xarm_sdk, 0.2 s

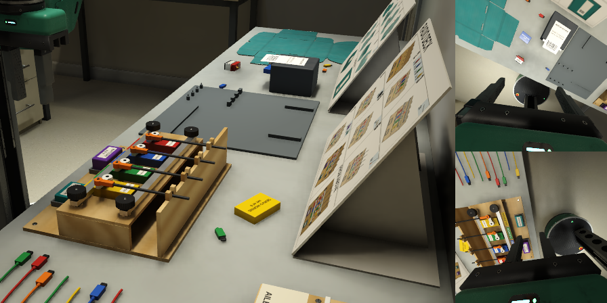R 251 -587 177, 0 0 -100, -96 29 0, 36. L 563 111 319, 0 0 -100, 0 -100 0, 110. Base. Camera 526 -1298 431, 2 90 -43, 100 0 3
right.set_servo_cartesian([250.7, -586.8, 177.4, 180.0, 0.1, -106.9])
right.set_gripper_position(276)
left.set_servo_cartesian([562.8, 110.6, 318.6, -179.9, 0.1, 0.0])
left.set_gripper_position(850)
base.move(0.0, 0.0, 0.0)

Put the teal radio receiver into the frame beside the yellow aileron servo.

finish()
